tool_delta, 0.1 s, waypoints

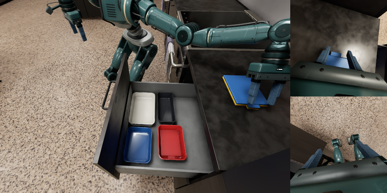R -370 344 724, 0 100 0, -66 0 75, 110. L 387 350 261, -3 84 -54, -100 0 5, 54. Camera 787, -1 78 63, 100 1 0

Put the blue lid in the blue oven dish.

L493497506503499501500
